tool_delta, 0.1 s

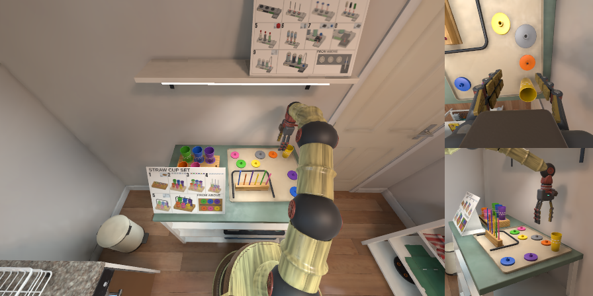R 401 747 704, 0 100 -1, 5 1 100, 80. Base. Camera 916, 0 75 67, 100 0 0

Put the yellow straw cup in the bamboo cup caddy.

R452518509499499500500 B500500500
